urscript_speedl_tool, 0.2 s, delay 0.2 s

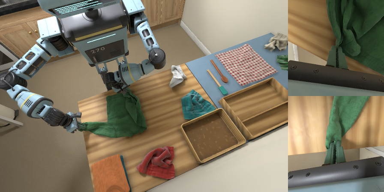R -433 837 236, 27 96 2, 49 -12 -86, 4. L -158 867 515, 39 91 16, -84 42 -33, 3. Base. Camera 1704, -4 88 47, 100 5 0

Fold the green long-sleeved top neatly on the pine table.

speedl(in_tool([0.000, 0.000, 0.000, 0.00, 0.00, 0.00]), a=5) # right
rq_move(241) # right
speedl(in_tool([0.001, 0.013, -0.004, 0.19, 0.02, 0.03]), a=5) # left
rq_move(254) # left
set_base([0.000, 0.000, 0.00])
